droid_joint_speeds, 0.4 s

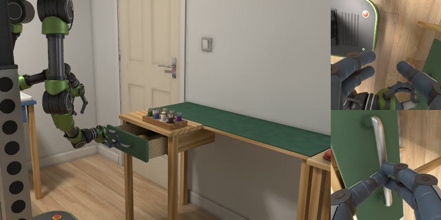R joints -48 -15 67 -123 -63 -40, 425 -87 705, 83 0 -56, -56 2 -83, 0, tips 0 -6 144, 12 2 146, -12 3 146. L joints -43 -28 132 -29 -76 -134, 298 90 862, 1 0 -100, 100 7 1, 29, tips 0 24 146, 12 -22 147, -12 -22 147. Torso joints 644. Base. Camera -547 -1664 1337, 62 75 -24, 77 -64 0

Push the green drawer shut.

[0.26, 0.13, -0.12, -0.22, 0.17, 0.12, 1.00, 0.000, 0.000, 0.000, 0.000, 0.000, 0.000, 0.000, 0.000, 0.000, 0.00, 0.00, 0.00, 0.00, 0.00, 0.00, 0.77, 0.000, 0.000, 0.000, 0.000, 0.000, 0.000, 0.000, 0.000, 0.000, 0.000, 0.000, 0.000, 0.000]
